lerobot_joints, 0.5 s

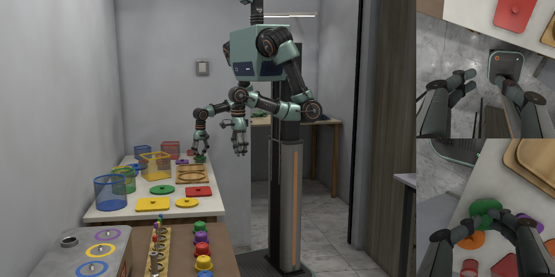R joints -31 21 112 16 -79 -9, 249 -323 847, 2 -3 -100, 95 30 1, 9, tips 0 -15 143, 12 10 144, -12 13 145. L joints -26 11 137 10 -110 98, 259 259 988, 0 0 -100, 0 -100 0, 31, tips 0 24 146, 12 -23 147, -12 -23 147. Torso joints 887. Base. Camera 837 1607 1323, -31 -93 -19, -95 32 -3
{"right_j1.pos": -30.9, "right_j2.pos": 20.5, "right_j3.pos": 112.2, "right_j4.pos": 16.0, "right_j5.pos": -79.1, "right_j6.pos": -9.3, "right_grip.pos": 7, "right_thumb_x.pos": 0.0, "right_thumb_y.pos": -14.5, "right_thumb_z.pos": 142.8, "right_index_x.pos": 11.5, "right_index_y.pos": 10.4, "right_index_z.pos": 144.0, "right_middle_x.pos": -11.5, "right_middle_y.pos": 13.3, "right_middle_z.pos": 144.8, "left_j1.pos": -26.2, "left_j2.pos": 10.6, "left_j3.pos": 137.2, "left_j4.pos": 10.2, "left_j5.pos": -110.4, "left_j6.pos": 98.3, "left_grip.pos": 24, "left_thumb_x.pos": 0.0, "left_thumb_y.pos": 24.5, "left_thumb_z.pos": 145.7, "left_index_x.pos": 11.5, "left_index_y.pos": -23.2, "left_index_z.pos": 146.6, "left_middle_x.pos": -11.5, "left_middle_y.pos": -23.2, "left_middle_z.pos": 146.6, "t1.pos": 886.6, "forward.pos": 0.0, "left.pos": 0.0, "turn_left.pos": 0.0}

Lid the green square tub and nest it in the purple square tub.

{"right_j1.pos": -30.8, "right_j2.pos": 22.6, "right_j3.pos": 117.2, "right_j4.pos": 17.7, "right_j5.pos": -84.0, "right_j6.pos": -3.2, "right_grip.pos": 0, "right_thumb_x.pos": 0.0, "right_thumb_y.pos": 12.9, "right_thumb_z.pos": 127.9, "right_index_x.pos": 11.5, "right_index_y.pos": -9.0, "right_index_z.pos": 134.5, "right_middle_x.pos": -11.5, "right_middle_y.pos": -8.4, "right_middle_z.pos": 135.4, "left_j1.pos": -26.1, "left_j2.pos": 10.8, "left_j3.pos": 137.4, "left_j4.pos": 10.4, "left_j5.pos": -110.6, "left_j6.pos": 98.5, "left_grip.pos": 24, "left_thumb_x.pos": 0.0, "left_thumb_y.pos": 25.2, "left_thumb_z.pos": 146.2, "left_index_x.pos": 11.5, "left_index_y.pos": -23.2, "left_index_z.pos": 147.0, "left_middle_x.pos": -11.5, "left_middle_y.pos": -23.2, "left_middle_z.pos": 147.0, "t1.pos": 886.0, "forward.pos": 0.0, "left.pos": 0.3, "turn_left.pos": 0.0}
